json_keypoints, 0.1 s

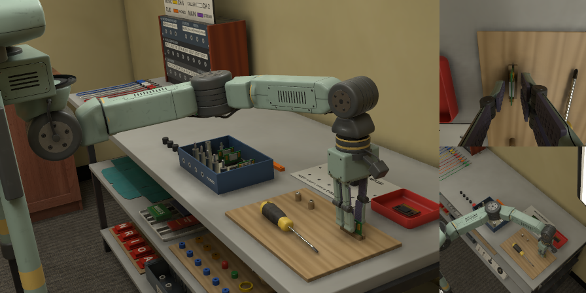R 677 -433 46, 0 0 -100, -100 5 0, 24. Base. Camera -8 -1182 576, 44 83 -34, 86 -50 -8
{"arm": {"points": [677.1, -433.6, 166.2, 698.9, -434.3, 46.1, 654.9, -431.9, 46.2]}, "base": [0.0, 0.0, 0.000]}

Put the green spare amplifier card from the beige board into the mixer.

{"arm": {"points": [677.0, -433.7, 166.3, 686.9, -433.7, 46.3, 666.7, -432.7, 46.4]}}
